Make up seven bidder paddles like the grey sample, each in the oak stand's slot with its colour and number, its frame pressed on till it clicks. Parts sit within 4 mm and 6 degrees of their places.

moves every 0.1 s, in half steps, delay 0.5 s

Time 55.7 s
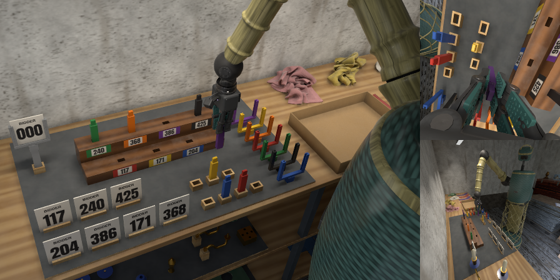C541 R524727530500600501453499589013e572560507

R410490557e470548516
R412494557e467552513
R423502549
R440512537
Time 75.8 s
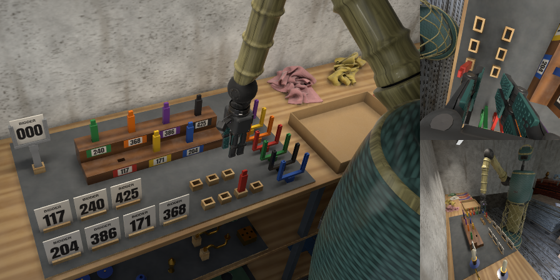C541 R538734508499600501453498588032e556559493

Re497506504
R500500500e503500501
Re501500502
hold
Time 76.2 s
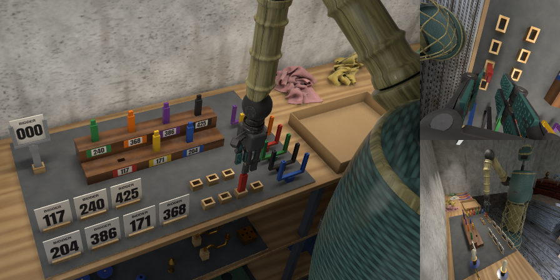C541 R546740498499600501453498588032e551562491

hold
hold
hold
R499518498502502499500
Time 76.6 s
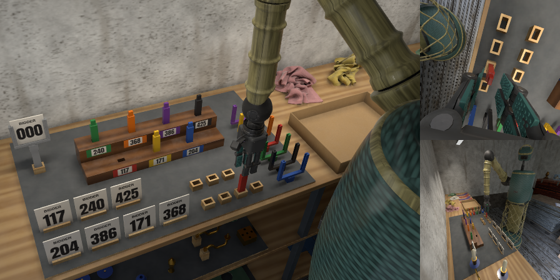C541 R547742498499600501453499588032e550564492

R499538498
R499548498
R498544501
R501530502
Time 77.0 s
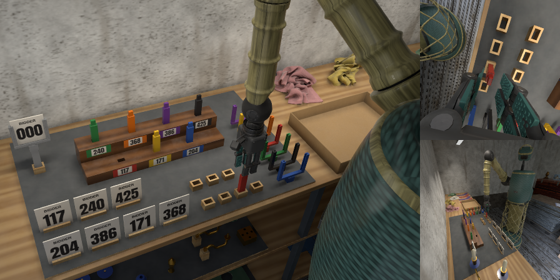C541 R546742498499600501453499588032e550564492

R502514499
R501504497
hold
hold
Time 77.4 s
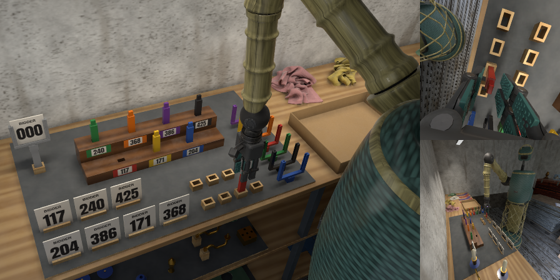C541 R546750498500600501454499589032e544571493

R500500500500500500468
hold
hold
hold
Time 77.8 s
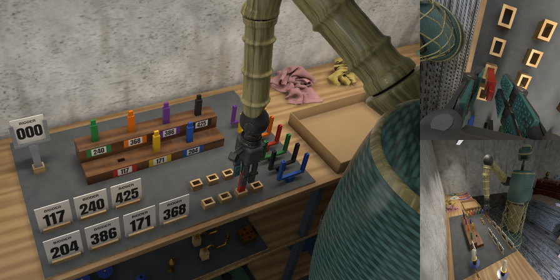C541 R546753498500600502454498589032e542575494

R500496500
R500480500
R502462499
R499434498
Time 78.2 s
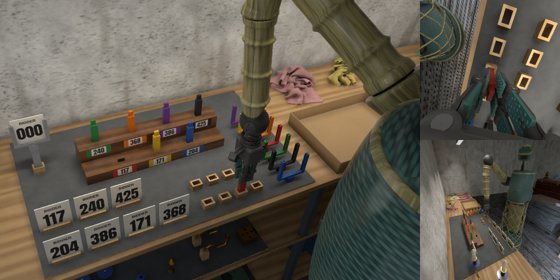C541 R546753498500600502454498589013e542575494

R493416499
R476424505
R451446509
R423472518
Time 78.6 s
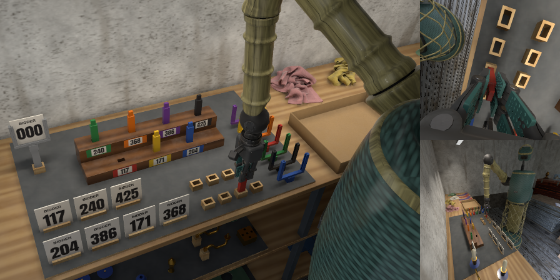C541 R546750498500600501454498589013e543574494

R403490523e496504500
R396500524e485518507
R398502523e479522503
R397502521e474526501
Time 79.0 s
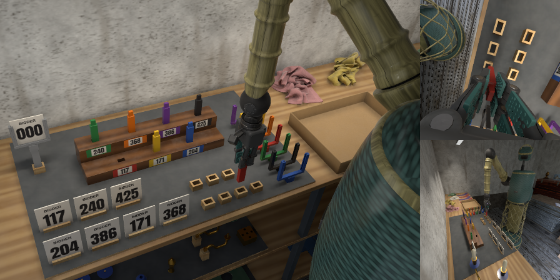C541 R543734499499600502454498589013e552559489

R397502521e472528502
R396502522e472530502
R398504523e470534503
R398504523e470536503
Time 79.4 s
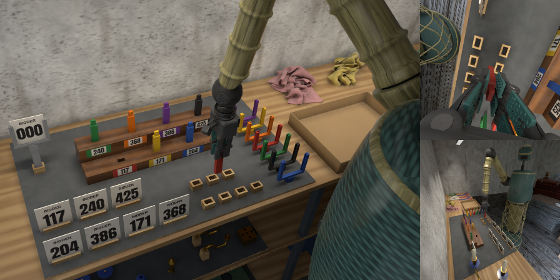C541 R522732504500600501454499589013e552558488

R398502523e469540504
R397502521499498503500e468542502
R398502523e467546500
R398504523e467550500
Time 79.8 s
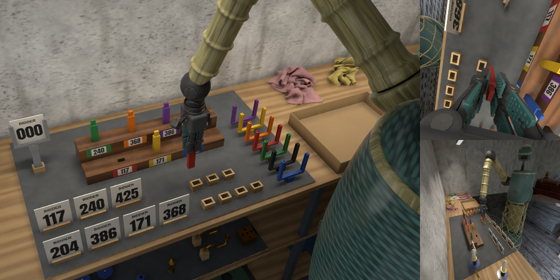C541 R500733509500600501454499589013e546565488

R398504523e464554499
R398504523e463556497
R399508520e463562497
R414516518e467564500
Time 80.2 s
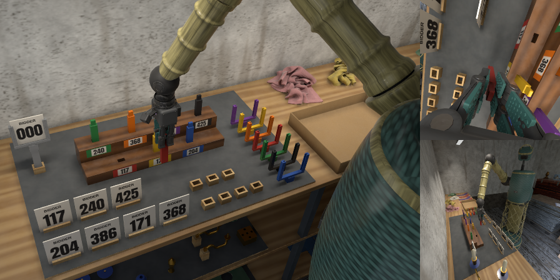C541 R478733514500600501454499589013e539573489

R434524515e471560500
R462526509e480544500
R487524501e489526501
R499514498e496512502
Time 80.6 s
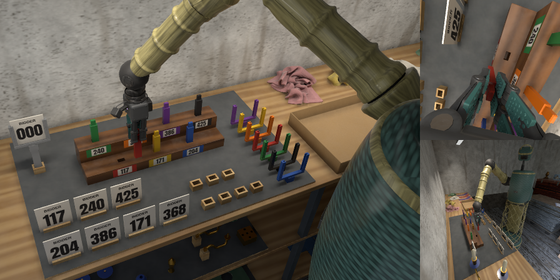C541 R455734519500600501454499589013e531585488

R502504499
hold
hold
hold
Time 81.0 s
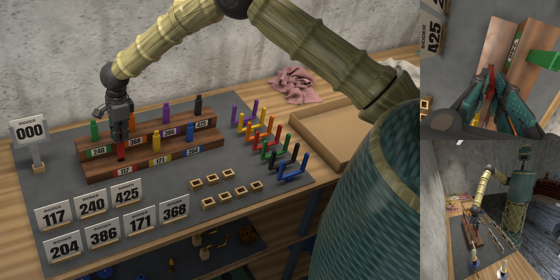C541 R443739522500600501454499589013e525598488

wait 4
R500502500
R500506500
R500512500
R500516500
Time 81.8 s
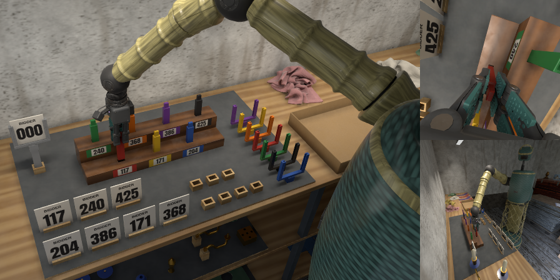C541 R443741522499600501453499589013e524600489

R500526500
R500534500
R501532497
R501522497
hold
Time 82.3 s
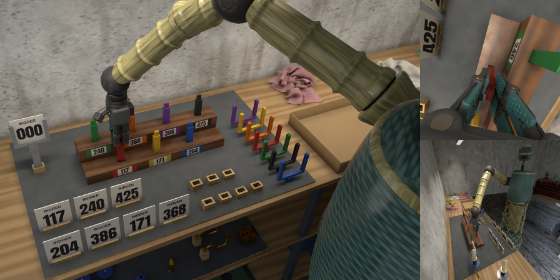C541 R443742522499600501454499589013e524601489

R500500500
R500500500
hold
R500500500502500499519
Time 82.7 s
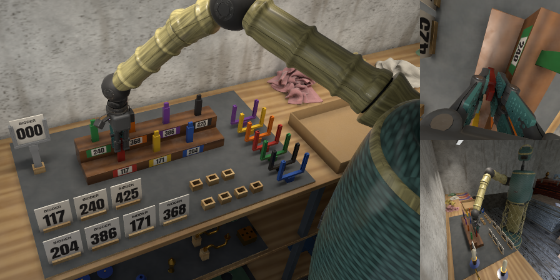C541 R443749522499600501454499589013e522606489

hold
hold
hold
R500496500500500500503
R500480500
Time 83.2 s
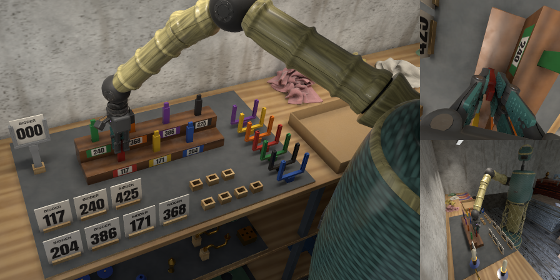C541 R443750522499600501454499589013e522607489

R502458499
R513430499e523442502
R529416500
R557426504
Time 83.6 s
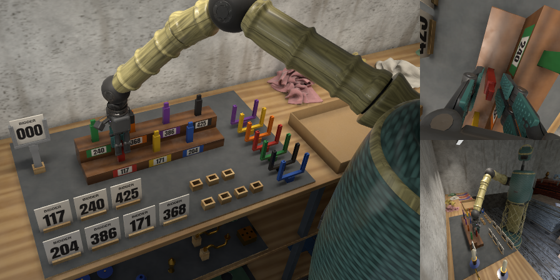C541 R443750522499600502454498589032e522607488

R584450505
R600476506
R607492507e551444525
R612502508
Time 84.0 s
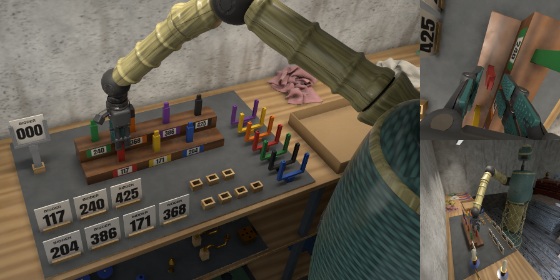C541 R444742522499600502454498589035e524600488

R612504508
R611506506
R609504507
R609504507e549470526
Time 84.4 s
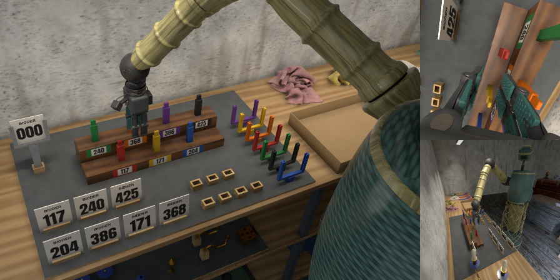C541 R460730523499600502453498588035e534582490

R609506507
R609506507
R609504507
R609504507
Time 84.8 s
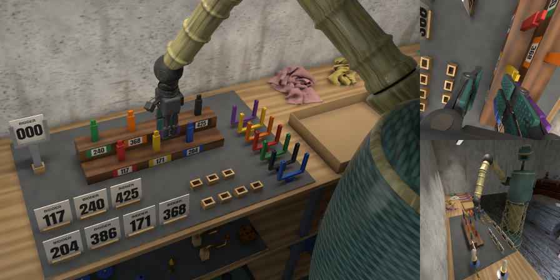C541 R485731524499600502453498588035e544573495

R609504507
R609506507e552486527
R609506507
R609504507
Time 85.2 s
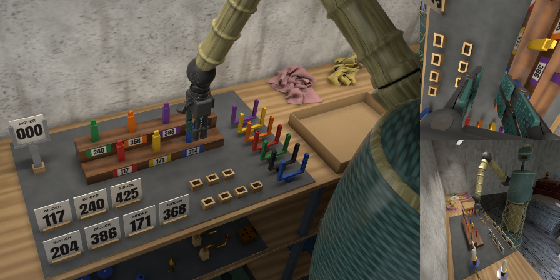C541 R508732526499600502453498588035e555566500

R608504505
R608504505
R608506505
R609506507
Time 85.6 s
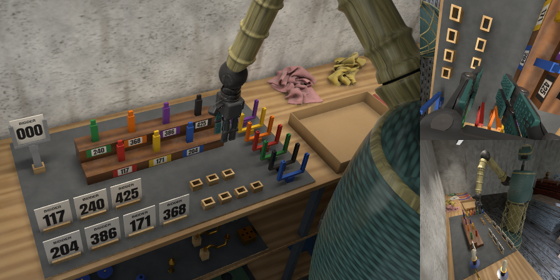C541 R532733528499600502453498588035e566562505

R606510506
R593516505
R574522503
R543528502
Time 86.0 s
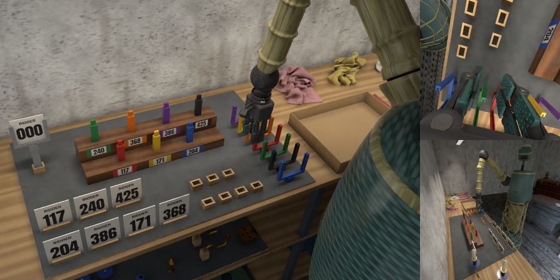C541 R556735529499600502453498588035e577560510

R516526501
R502516499
hold
hold
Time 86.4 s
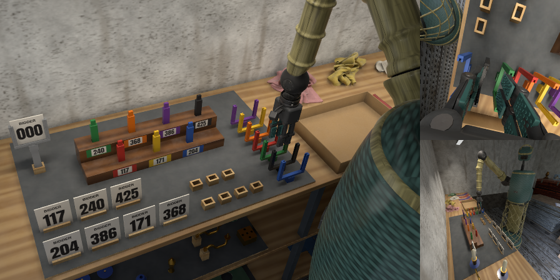C541 R579737530499600501453498588035e589560516

hold
hold
R498500501
R498500501
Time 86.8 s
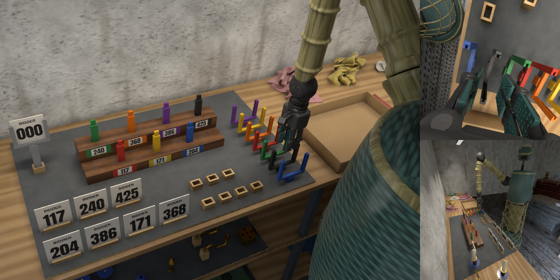C541 R585743531499600501453498588035e589565520

R497500499
R497500499
hold
hold
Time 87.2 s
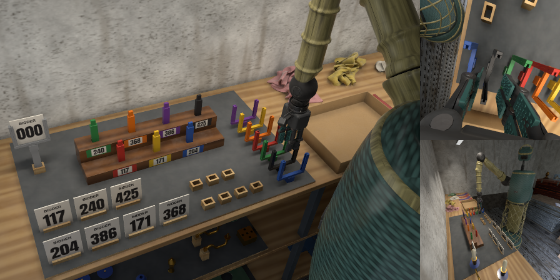C541 R585742531499600502453498588035e588565520

hold
R500522500
R500550500
R500578500
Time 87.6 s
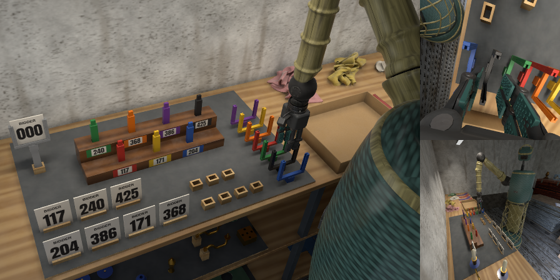C541 R585743531499600502453498588035e588565520

R500592500
R500590500e458590533
R501576497e465580525
R501548497e479552516
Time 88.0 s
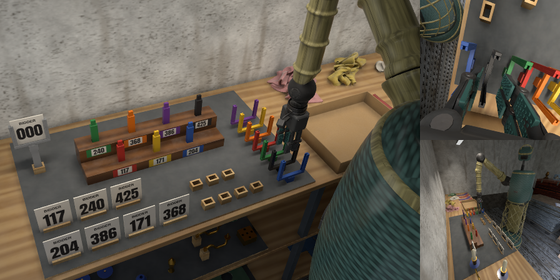C541 R585746531499600502453498588035e587567521

R499522498e490524507
R499506498e496508502
Re500502500
R500498500500502500465
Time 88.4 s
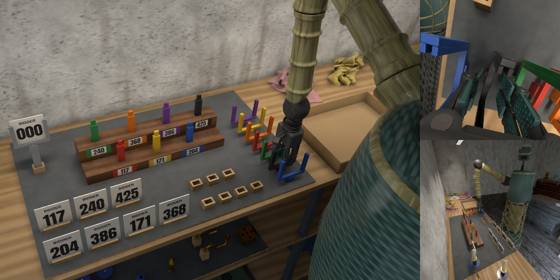C541 R585765531500600501453499589035e578585528

hold
hold
hold
R498496501
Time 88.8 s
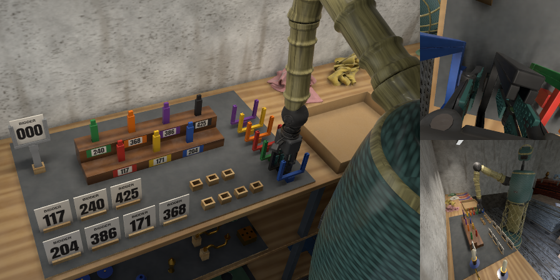C541 R585770531500600501453498588035e575593531

R498480501
R498456501
R498424501
R498402501
R496396500
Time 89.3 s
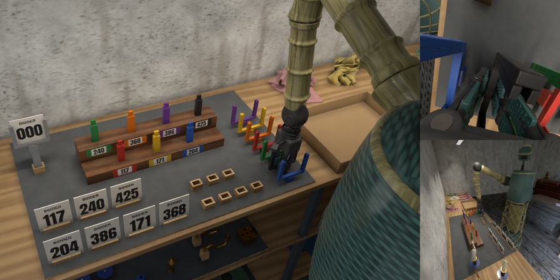C541 R585770531500600501454499589018e575593531

R483402506
R456420523
R432440538e529456478
R415458549e520478491
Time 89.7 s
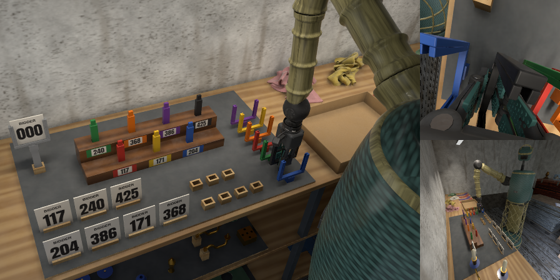C541 R584761532499600501454498589018e579583528

R410468553e505492496
R407470552e495500498
R406470550e491504500
R406470548501498502500e487508501
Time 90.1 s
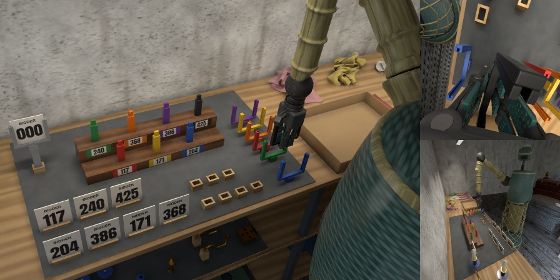C541 R580741534499600502454498589018e588564519

R406470550
R407470552
R406472550
R406472550e479522507
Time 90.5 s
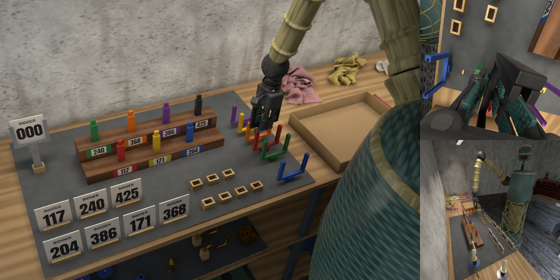C541 R561733545500600501454499589018e590561517

R406470550
R409472551
R411476550
R420488542e470538512
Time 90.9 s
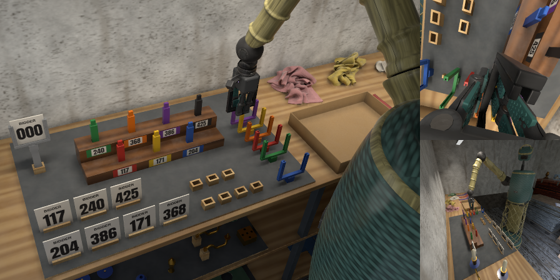C541 R541726556500600501453499589018e586563518

R438500533e475538514
R465514521e480530509
R488522508e487522506
R499516498e495512504
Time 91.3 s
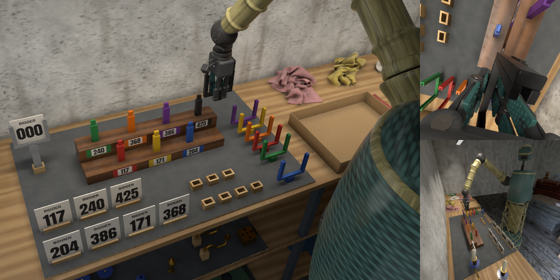C541 R520720567500600501453499589018e580569519

Re501502502
hold
hold
hold
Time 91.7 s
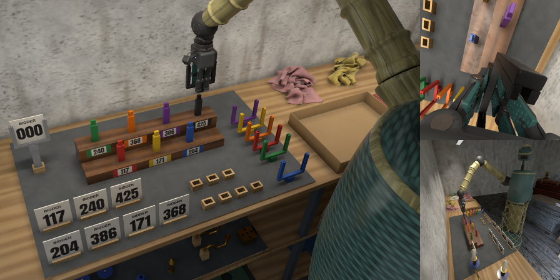C541 R507720575500600501454499589018e573577521

hold
R502498499
R504498498
hold
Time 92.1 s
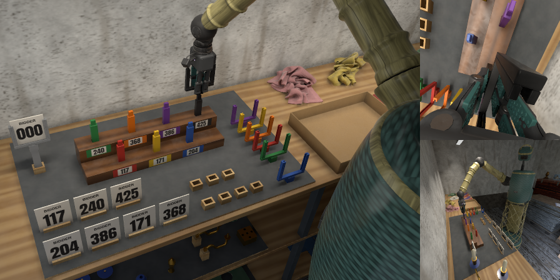C541 R507722575499600502454498589018e573578522

hold
R499498498
hold
R499500498
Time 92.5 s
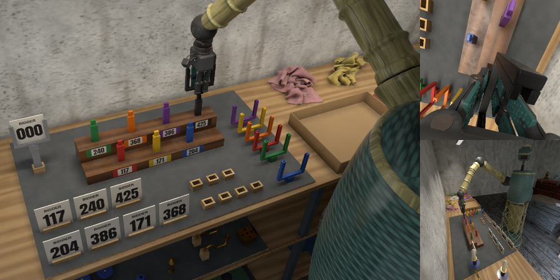C541 R507722575499600502454498589018e573578522

R499506498
R499510498
R499514498
R499518498
R501526497
R501532497
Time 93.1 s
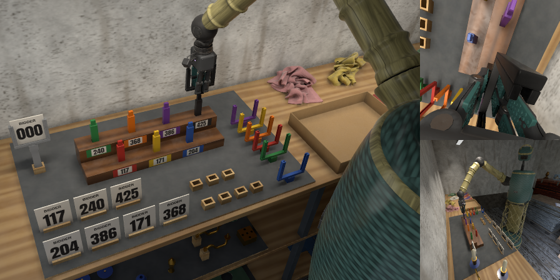C541 R507722575499600502454498589018e573578522

R499534498
R499530498
R502538499
R500542500
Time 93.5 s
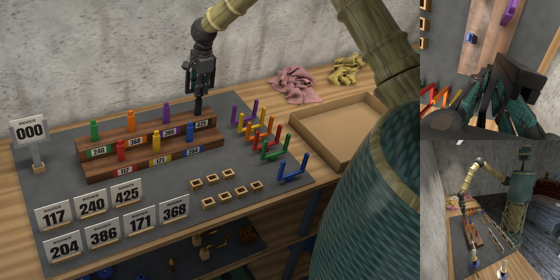C541 R507725575499600501454498589018e572580522

R501544502
R503534501
R504510498497502499500
R502494499
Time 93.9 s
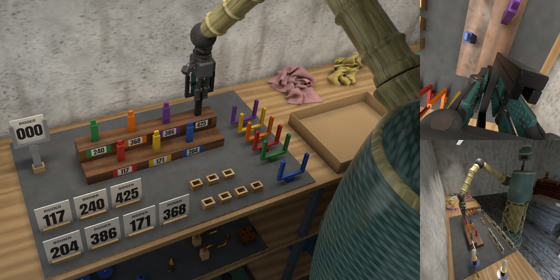C541 R507729575500600502454498589018e569583523

R502478499
R501468497
R500474496
R501488497
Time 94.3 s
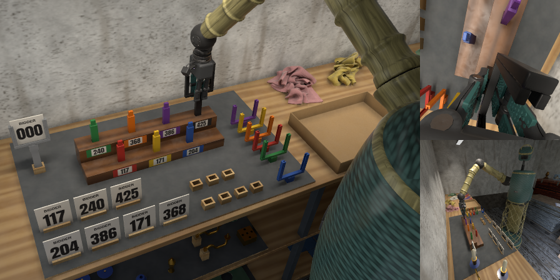C541 R507729575499600502453498588018e570584523

hold
R500500500
hold
hold
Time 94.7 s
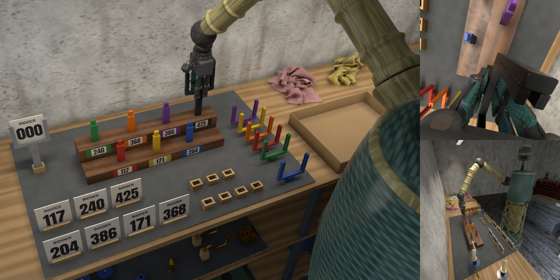C541 R507726575499600501454499589018e571581522

hold
hold
R501498497
Re506500504
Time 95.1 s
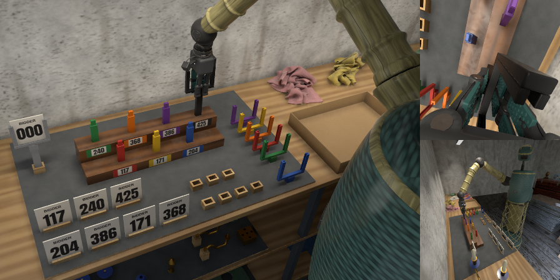C541 R507725575499600501454499589018e571580522

hold
hold
hold
R499510498
